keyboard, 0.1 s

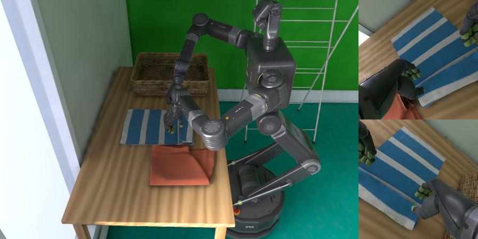R -8 1000 1392, 39 91 -13, -92 39 -4, 27, tips 15 26 124, 21 68 125, 4 68 125, -13 69 121, -27 70 110. L -12 999 1203, 40 91 11, 92 -39 -7, 27, tips 14 -26 124, 21 -67 125, 4 -68 125, -13 -68 122, -27 -70 109. Base. Camera 1080, 0 62 78, 100 0 0

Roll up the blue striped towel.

R> d3 r2 s1 j3 z5 middle 0 1 0 ring 0 1 0 L> d4 r2 w1 j3 z5 thumb 1 1 0 index 0 -2 0 middle 0 -3 0 ring 0 -1 0 little 0 -3 0
